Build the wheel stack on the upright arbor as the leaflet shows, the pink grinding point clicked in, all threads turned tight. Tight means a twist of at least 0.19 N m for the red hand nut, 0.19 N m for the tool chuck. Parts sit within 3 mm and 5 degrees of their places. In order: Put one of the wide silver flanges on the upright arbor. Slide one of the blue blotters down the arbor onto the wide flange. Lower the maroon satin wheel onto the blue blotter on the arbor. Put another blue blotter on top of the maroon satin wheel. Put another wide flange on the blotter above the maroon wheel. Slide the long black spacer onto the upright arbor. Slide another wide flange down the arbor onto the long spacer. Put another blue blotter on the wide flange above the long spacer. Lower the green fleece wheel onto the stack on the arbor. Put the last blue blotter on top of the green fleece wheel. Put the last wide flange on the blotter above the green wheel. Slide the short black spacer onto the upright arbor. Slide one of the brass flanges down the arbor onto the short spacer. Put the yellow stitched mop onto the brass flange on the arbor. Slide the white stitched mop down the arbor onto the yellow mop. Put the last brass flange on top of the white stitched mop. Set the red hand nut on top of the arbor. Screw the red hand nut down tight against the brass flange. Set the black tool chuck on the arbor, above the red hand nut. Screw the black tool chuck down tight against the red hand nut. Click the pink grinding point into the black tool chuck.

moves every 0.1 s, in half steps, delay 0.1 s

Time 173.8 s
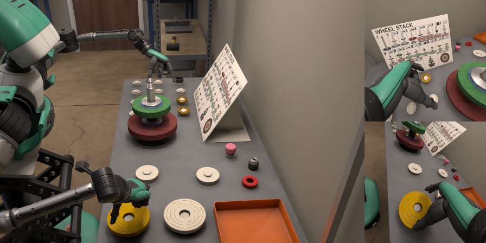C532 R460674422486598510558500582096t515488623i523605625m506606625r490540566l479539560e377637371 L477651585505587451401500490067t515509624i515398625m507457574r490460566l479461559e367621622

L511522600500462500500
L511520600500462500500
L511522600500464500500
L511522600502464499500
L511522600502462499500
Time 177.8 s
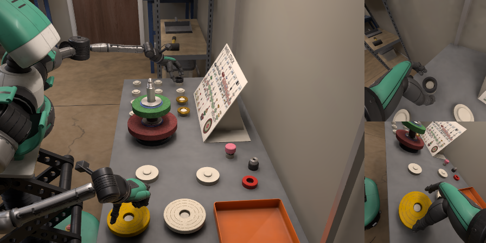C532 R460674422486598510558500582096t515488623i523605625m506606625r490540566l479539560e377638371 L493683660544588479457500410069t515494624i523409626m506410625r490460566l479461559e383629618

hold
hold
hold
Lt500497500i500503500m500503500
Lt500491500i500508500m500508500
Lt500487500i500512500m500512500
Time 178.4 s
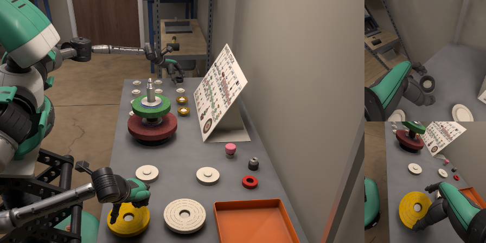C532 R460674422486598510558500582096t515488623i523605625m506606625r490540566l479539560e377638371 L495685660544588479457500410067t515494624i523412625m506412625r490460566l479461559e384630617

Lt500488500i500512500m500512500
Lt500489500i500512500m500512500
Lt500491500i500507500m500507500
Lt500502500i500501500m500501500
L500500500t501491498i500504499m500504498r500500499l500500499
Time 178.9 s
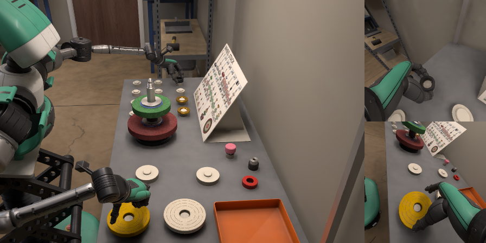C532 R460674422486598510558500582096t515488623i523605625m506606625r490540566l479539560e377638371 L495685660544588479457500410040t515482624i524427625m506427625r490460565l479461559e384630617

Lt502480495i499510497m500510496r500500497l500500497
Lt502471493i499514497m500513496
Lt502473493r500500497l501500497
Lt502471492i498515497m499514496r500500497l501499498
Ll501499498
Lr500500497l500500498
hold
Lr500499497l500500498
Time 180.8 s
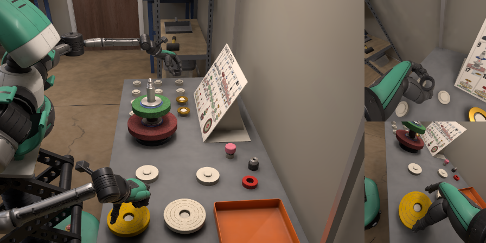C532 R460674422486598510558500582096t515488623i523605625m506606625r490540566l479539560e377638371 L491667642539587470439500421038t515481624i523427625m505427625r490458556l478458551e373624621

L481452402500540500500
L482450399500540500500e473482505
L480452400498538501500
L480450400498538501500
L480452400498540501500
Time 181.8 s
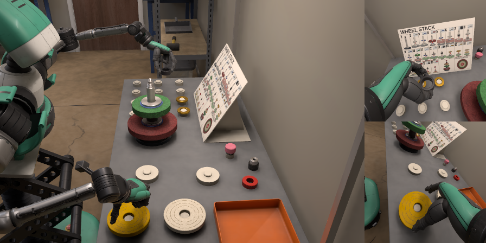C532 R460674422486598510558500582096t515488623i523605625m506606625r490540566l479539560e377637371 L480644593513588454403500474038t515481624i523427625m505427625r490458556l478458551e367620622

L481452397498540501500e527488495
L481450397498538501500
L482450399500538500500
L482452399500538500500
L483454401500538500500
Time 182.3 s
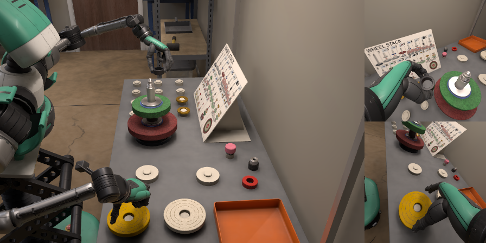C532 R460674422486598510558500582096t515488623i523605625m506606625r490540566l479539560e377638371 L475632566496588452400500509038t515481624i523427625m505427625r490458556l478458551e376617621

L485456409497538499500
L485460418497538499500e550486479
L488468428498532501500e545484479
L488476437500524500500
L491494455500512500500
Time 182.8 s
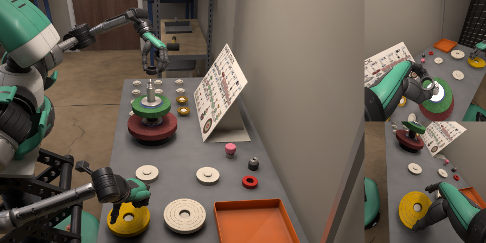C532 R460675422486598510558500582096t515488623i523605625m506606625r490540566l479539560e377638371 L470622543480588456409500541038t515481624i523427625m505427625r490458556l478458551e391614615

L494506471
L496518488
L498520496
L501514502
hold
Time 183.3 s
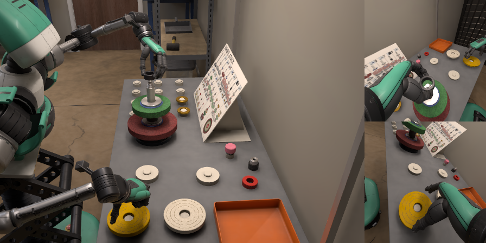C532 R460674422486598510558500582096t515488623i523605625m506606625r490540566l479539560e377638371 L469625539480587456409500542038t515481624i523427625m505427625r490458556l478458551e391615614

Lt501472492i499516496m501514496r500499500
hold
hold
L498512501
L498526501
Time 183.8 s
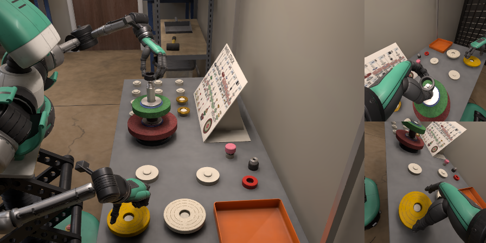C532 R460674422486598510558500582096t515488623i523605625m506606625r490540566l479539560e377638371 L469626539480588456409500542038t513480624i524427625m507427626r490457556l478458551e391615615

L498534501t504472492i497515496
L500532500
L500524500
L497514499
L496508500
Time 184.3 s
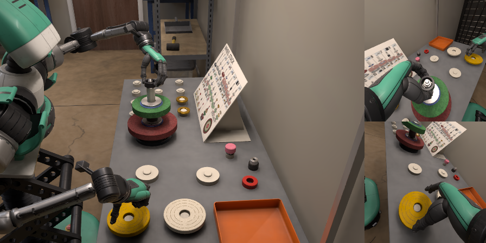C532 R460674422486598510558500582096t515488623i523605625m506606625r490540566l479539560e377638371 L469633539480587456409500542038t514481624i523427625m507427626r490457556l478458551e390618615

L495506503
L500504504
L505504504t505472492m499515495
L506504499
L504502494
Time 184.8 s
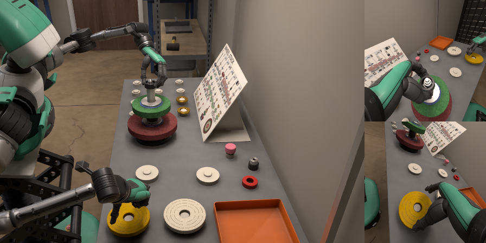C532 R460674422486598510558500582096t515488623i523605625m506606625r490540566l479539560e377638371 L469634539480587456409500542038t516481624i523427625m506427625r490457556l478458551e389619615

L498500492
L493498495
L493498499
L493498504
L496500502
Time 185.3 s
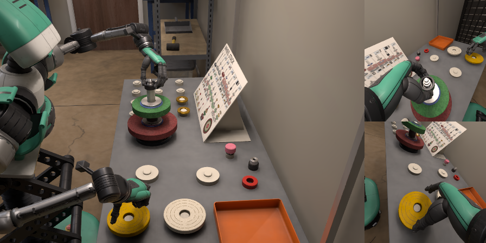C532 R461674422486598510558500582096t515488623i523605625m506606625r490540566l479539560e377638371 L469635539480588456409500542038t515481624i523427625m506427625r490457556l478458551e389619616

L500502500
L500506500
L500510500
L499520498t501472492
L499532498e493504504
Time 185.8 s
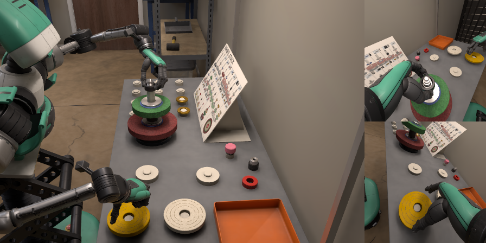C532 R460674422486598510558500582096t515488623i523605625m506606625r490540566l479539560e377638371 L469637539480587456409500542038t516480624i523427625m506427625r490457556l478458551e389619616

L498540501
L498542501
L500538500
L500530500t502479495i499512498m500511497
L500516500t500493499i500504499m500504499
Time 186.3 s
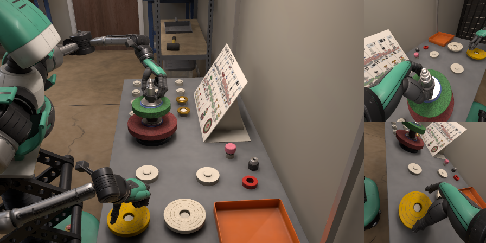C532 R460674422486598510558500582096t515488623i523605625m506606625r490540566l479539560e377638371 L469647539480587456409500542038t515480624i523427625m506427625r490457556l478458551e387622616

L498506501t500501500i500499500m500499500
Li500498500m500498500
L500500500t500501500i500498500m500498500
Lt500502500i500498500m500497500
Lt500506500i500495500m500494501r500501501l500501501
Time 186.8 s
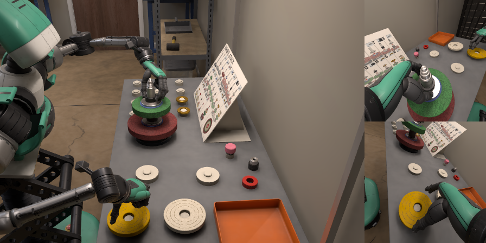C532 R460674422486598510558500582096t515488623i523605625m506606625r490540566l479539560e377638371 L469648539480587456409501542043t515483624i524424625m506425625r490457556l478458551e387623617

Lt500510500i500490500m500487500r500500503
Lt500512500i500487500m500482500r500502506l501502505
Lt500508500i500491500m500483500r500501503l501501504
Li500496500m500488500r500503504
Lm500501500r500502504l500500502
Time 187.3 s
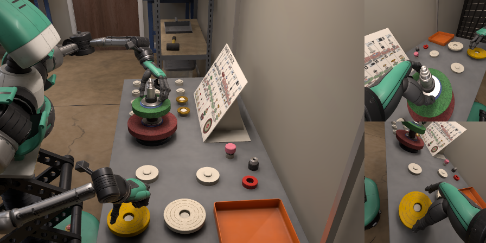C532 R460674422486598510558500582096t515488623i523605625m506606625r490540566l479539560e377638371 L469648539480587456409500542072t515496624i524411625m506406625r490459561l479460555e387623617

L501496502m500506500
L506486512l500500502
L516476528502502499500t500503500i500496500m500499500r500499501l500500502
L535484552507504496500t500504500i500495500m500496500r500499501
L552504570514504493500t500504500
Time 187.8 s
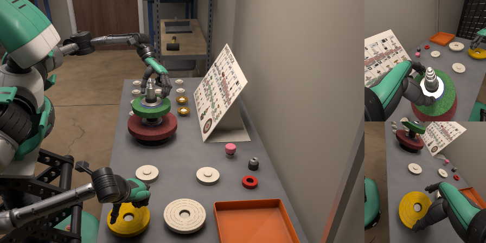C532 R460674422486598510558500582096t515488623i523605625m506606625r490540566l479539560e377638371 L471645543480588457410500543074t515498624i524409626m506408625r490460565l478460558e388622616

L560528577520504490500r500500501l501500501
L560544577521506489500e521498489
L560552573521506489500e522502486
L560554573522506486500
L560558573524506485500
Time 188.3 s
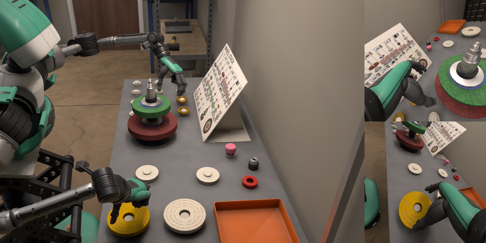C532 R460674422486598510558500582096t515488623i523605625m506606625r490540566l479539560e377638371 L487655563486595474412500547080t515501624i524406625m506405625r490460566l479460559e393622613

L559558571524506485500
L553554565520506490500
L545548553514504493500
L527540531509502495500
L510534511
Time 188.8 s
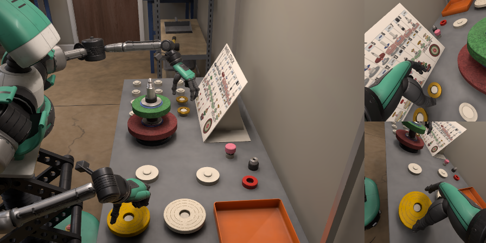C532 R460674422486598510558500582096t515488623i523605625m506606625r490540566l479539560e377638371 L501669580494599490415500552080t515501624i524406625m506405625r490460566l479460559e401626608

L501518502
L500506500
hold
hold
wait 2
L498518501
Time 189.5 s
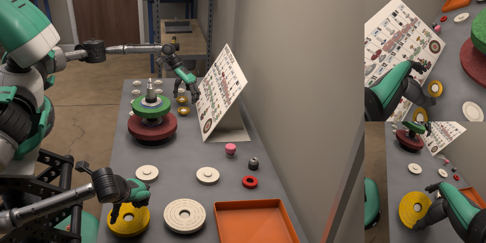C532 R460674422486598510558500582096t515488623i523605625m506606625r490540566l479539560e377638371 L502672581494599491415500552080t515501624i524406625m506405625r490460566l479460559e402628607

L496538502
L496552502e494514501
L498552501
L497546499
L496538497
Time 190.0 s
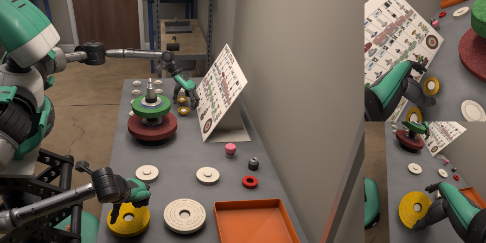C532 R460674422486598510558500582096t515488623i523605625m506606625r490540566l479539560e377638371 L501682581494599491415500552080t515501624i524406625m506405625r490460566l479460559e401631607

L499522498
hold
hold
Lt500497500i500502500m500503500
Lt500491500i500508500m500509500
Lt500488500i500512500m500512500
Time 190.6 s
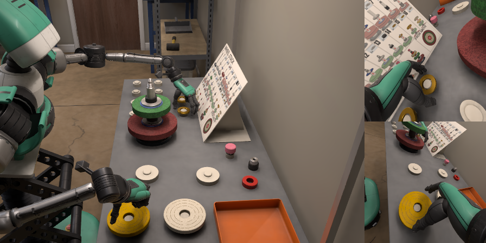C532 R460674422486598510558500582096t515488623i523605625m506606625r490540566l479539560e377637371 L501687581494599491415500552079t515500624i524406625m506406625r490460566l479460559e401633606

Lt500488500i500511500m500512500
Lt500489500i500512500m500512500
Lt500501500i500499500m500499500
Lt501493500i500502500m500501500r500500499
Lt501481498i499506499m500506498r500500497l500500497
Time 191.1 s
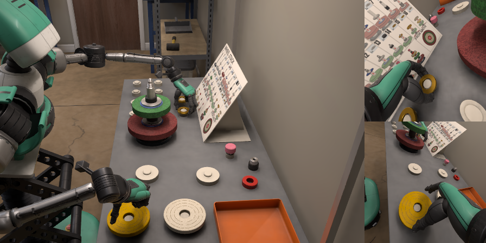C532 R460674422486598510558500582096t515488623i523605625m506606625r490540566l479539560e377638371 L501687581494599491415500552055t515489625i524419626m506419625r490460566l479460559e401633606

Lt502472495i499513498m500513497
Li499513498r500500497
Lt502471493i499517497m499516496r500500497l501500498
Lr500500497l501499498
Lr500500497l500499498
Lr500500497l500500498
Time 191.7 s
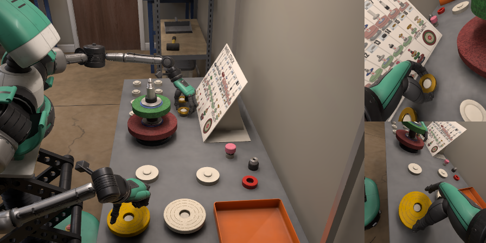C532 R460674422486598510558500582096t515488623i523605625m506606625r490540566l479539560e377638371 L501687581494599491415500552050t515486624i524420625m506420625r490460561l479460555e401633606

Ll500500498
Li498516498r500499498l500499498
hold
L498496501
L498484501r499499499l500499499
L500466500
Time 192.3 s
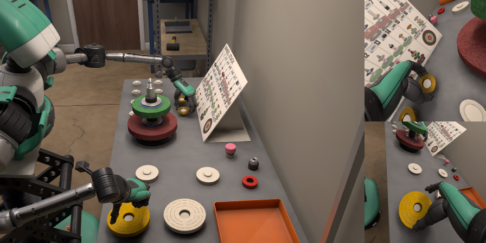C532 R460674422486598510558500582096t515488623i523605625m506606625r490540566l479539560e377638371 L501687581494599491415500552050t515486624i523420625m505420625r491459558l479459552e401633607

L500440500
L499418498500498500500r500499499
L499404498e496460506
L496398497e500456504
L493396490e497458504
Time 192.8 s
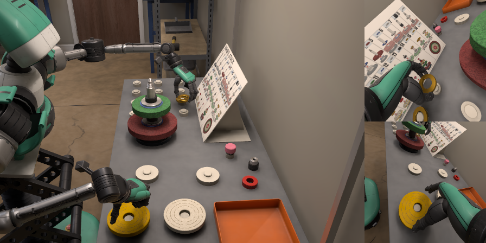C532 R460674422486598510558500582096t515488623i523605625m506606625r490540566l479539560e377638371 L501668581495599491414500551050t515486624i523420625m505420625r490458556l478458551e401627608

L485398480500498500500
L474404466
L462412452500496500500
L453422439500496500500
L446430431500494500500
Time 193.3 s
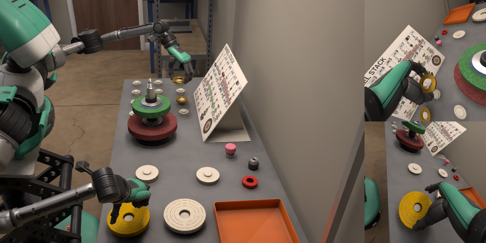C532 R460674422486598510558500582096t515488623i523605625m506606625r490540566l479539560e377638371 L494644573495599491413500549050t515486624i523420625m505421625r490458556l478458551e399618610

L443440424e480472510
L439446421498496501500
L438448419498494501500
L438450419
L441454420501496502500
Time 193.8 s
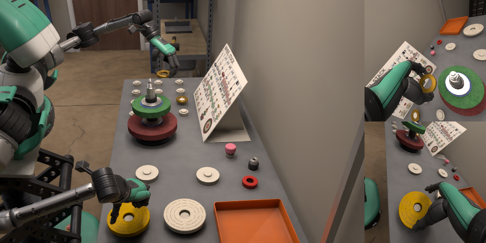C532 R460674422486598510558500582096t515488623i523605625m506606625r490540566l479539560e377637371 L479629552496599490411501545050t515486624i523420625m505421625r490458556l478458551e394611612

L446462426501496502500t501471494m501515497r500499499
L463482449
L479504472
L491518491498500501500
L497520499e490504507
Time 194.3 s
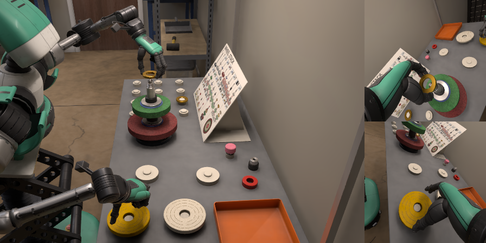C532 R460674422486598510558500582096t515488623i523605625m506606625r490540566l479539560e377637371 L469624539496599491410500543051t514486624i524421625m507421625r490457556l478458551e395608611

L501512502
L500504500
hold
hold
hold
L498512501
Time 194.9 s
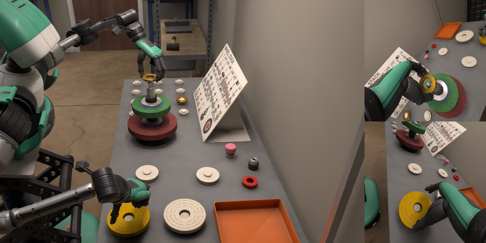C532 R460674422486598510558500582096t515488623i523605625m506606625r490540566l479539560e377638371 L469627539496599490410500543051t514486624i524421625m507421625r490457556l478458551e394608612

L497526499
L497532499
L500530500
L500522500
L498514501
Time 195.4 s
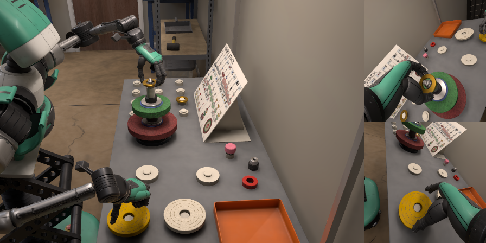C532 R460674422486598510558500582096t515488623i523605625m506606625r490540566l479539560e377638371 L469633539496599490410500543051t514486624i524421625m507421625r490457556l478458551e393611613

L496508502t503470493
L495506503
L499504503
L505504502
L506504499
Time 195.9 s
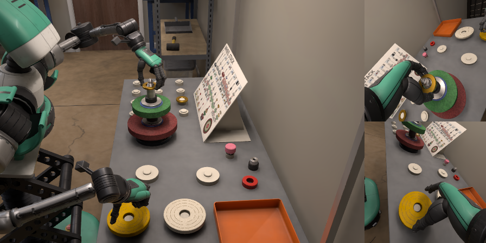C532 R460674422486598510558500582096t515488623i523605625m506606625r490540566l479539560e377638371 L468636539496599490410500543050t514486624i524420626m507420625r490457556l478458551e392612614

L504502495
L499500494
L495498496
L493498499
L493498504
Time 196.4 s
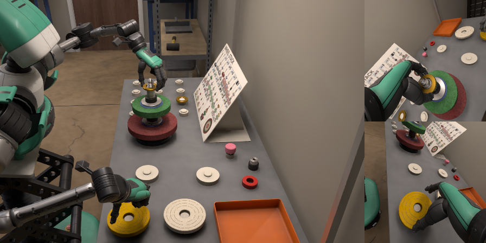C532 R461674422486598510558500582096t515488623i523605625m506606625r490540566l479539560e377638371 L469636538495599490410500543050t514487624i524421626m507421625r490457556l478458551e393612613

L496500502
L500502500
L502506499t504471494m499515496
L500510500
L500520500
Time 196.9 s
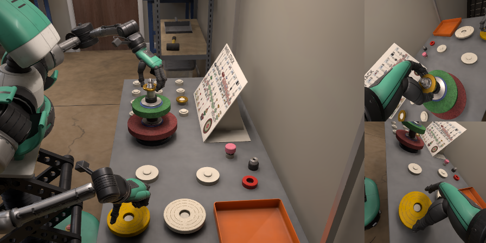C532 R460674422486598510558500582096t515488623i523605625m506606625r490540566l479539560e377638371 L469637539496599490410500543050t515486624i524420626m507421626r490457556l478458551e392613613

L499530498
L499532498
L499528498t502477496i499512498m500511497e496504502
L497518499t501492499i500504499m500504499
L498508501t500501500i500499500m500499500
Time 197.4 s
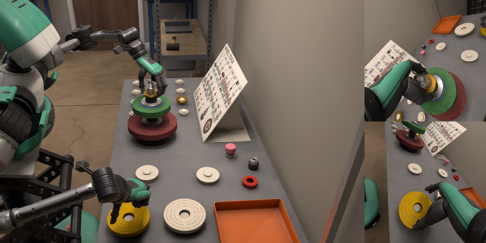C532 R460674422486598510558500582096t515488623i523605625m506606625r490540566l479539560e377638371 L469644539495599490410500543051t515486624i523420626m506421625r490457556l478458551e392615614

L500500500t500501500i500499500m500499500
L500496500t500501500i500498500m500498500
Lt500501500i500498500m500498500
Lt500506500i500495500m500495500r500501501l500501501
Lt500511500i500490500m500490500r500501502l500500503
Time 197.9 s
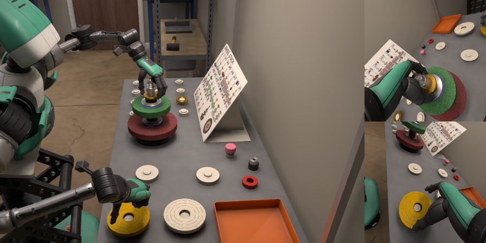C532 R460674422486598510558500582096t515488623i523605625m506606625r490540566l479539560e377638371 L469645538495599490410500543056t515489624i524418625m506418625r490457556l478458551e391615614

Lt500512500i500488500m500488500r500502506l500501504
Lt500507500i500493500m500492500r500501504l501502506
hold
Lr500500502l500501502
Rt500497499i500505498m500502499r500500501 Ll500500502
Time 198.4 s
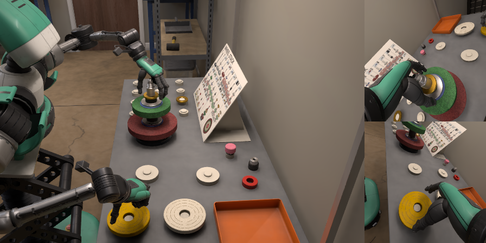C532 R460674422486598510558500582096t515488623i523605625m506606625r490540566l479539560e377638371 L469645539496599490410500543080t515501624i524406626m506406626r490459561l479460557e391615614

Rt498489495i499513494m500508496r499501515l501499504 Lt500499500r500500502
Rt498482490i498519488m499517490r497523541l499507529 Lr500500502
Rt501481486i498519486m498518487r496565544l494541544 Lr500500502l501501501
Rt500486488i499514487m498511490r497581524l489579524 Lr500500502
Rt501492492m499509492r500562500l491577494 Lr500500502
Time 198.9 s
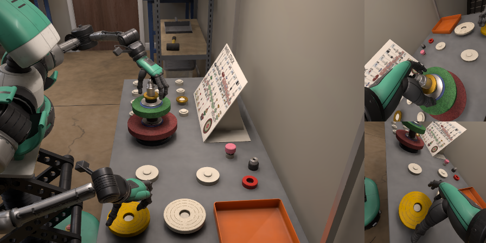C532 R460674422486598510558500582096t515468612i521624612m505624614r487581615l475560601e377638371 L469645539496599490410500543079t515500624i524406626m506406626r490459564l479461560e391615614

Rt498497497l496542482
Rt500499498r501513492l501512490
R500502500l501505494 L500496500
R499520503t501500500r500505497 L502482508
R498540505l500503496 L508470520
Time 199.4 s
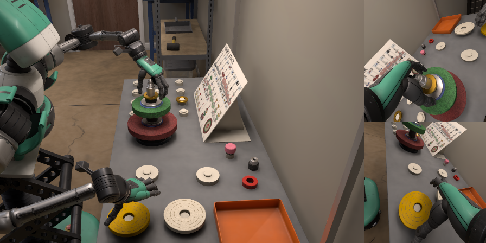C532 R460676422486598510558500582096t515464606i521630607m504630608r487630604l470624585e377637371 L469643539496599490410500543079t515500624i524406626m506406626r490459566l479461560e391614614

R496550506 L520478548502500499500
R496552506 L532496576504500498500
R496548506e498486496 L538516591505500497500
R496538505e502476495 L539532594504500495500
R496522502 L540542592504500495500
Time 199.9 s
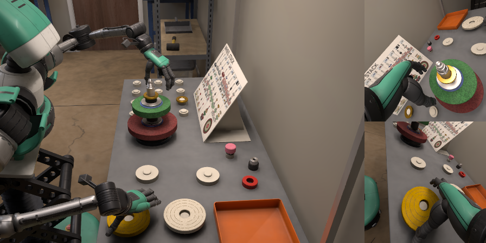C532 R460688424486598510558500582096t515464607i521630607m504630608r487631605l469625583e376634370 L477644558498600493410501543079t515500624i524406626m506406626r490459566l479461560e387616616

Rt500503503i500497503m500497503r500497503l501498503 L540546592
Rt500508507i500491507m500491507r500491507l502494508 L539544590505498497500e495510503
Rt500512510i500488510m500488510r500488510l502491510 L538546591504498495500e496508502
Ri500488509m500488509r500488509l502490510 L538544591504500495500
Rt500499499i500488508m500488508r500488508l501490509 L538546591504500495500
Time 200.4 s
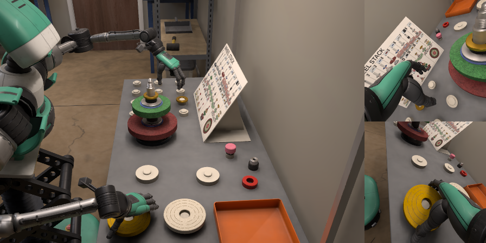C532 R459689424486598510558500582096t515470613i521619616m504619618r487619614l471616593e376634370 L487656582500600496410502543079t515500624i524406626m506406626r490459566l479461560e386620617

Ri500491506m500493504r500494504 L539546590504500495500
Rt500503500i499498500m500501498l500497502 L540546587505500497500
Rt500507504i499500499 L536542578505500497500
Rt500508505i499499499m500501499 L528538564
Rt500509505i500496502m500498501r500497502l500499500 L518534540
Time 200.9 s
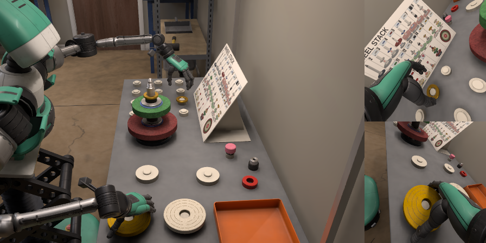C532 R459689424486598510558500582096t516471613i521617617m504616619r487613618l472607600e376634370 L496667602502600500410502543079t515500624i524406626m506406626r490459566l479461560e390624615

Rt499505502i500495503 L508528516
Rt499503502i500492504m500497502r500496502l499500500 L501518502
Rt499502501i499491504m500496502
Rt499503502r500497501
Rt499504501i499491504m500496501
